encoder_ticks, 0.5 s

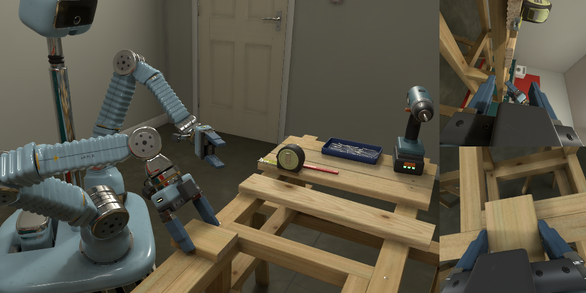R joints -21 -45 -27 124 -65 69 45, 266 -525 799, 43 -44 -79, -71 -71 1, 89. L joints -19 18 13 128 117 43 -64, 409 -155 813, 23 -97 -6, 1 -6 100, 62. Torso joints 254. Camera 104 -1249 1303, 25 89 -38, 96 -26 2
1805,1532,1741,3456,1304,2832,2555,89,1826,2249,2193,3508,3374,2542,1316,62,254

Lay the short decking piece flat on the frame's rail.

1804,1533,1736,3458,1305,2828,2556,70,1816,2282,2195,3515,3444,2582,1247,59,254
